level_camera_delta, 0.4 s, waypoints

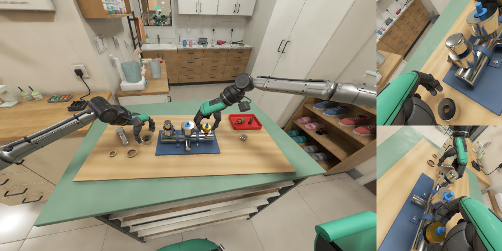R 87 362 397, 1 100 2, -100 1 9, 40, tips 15 19 124, 23 74 126, 6 74 125, -10 40 66, -21 39 60. L -181 404 388, 1 100 0, -42 1 -91, 64, tips 15 -7 124, 24 -86 125, 6 -86 125, -10 -41 66, -22 -39 59. Base. Head -11 36. Camera 1333, 1 67 75, 100 -2 0

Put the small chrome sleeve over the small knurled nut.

R499499500499398499500t500500500i500500500m500500500r500501499l500500500 L500500500500500500501t500499500i500500500m500500500r500500500l500500500
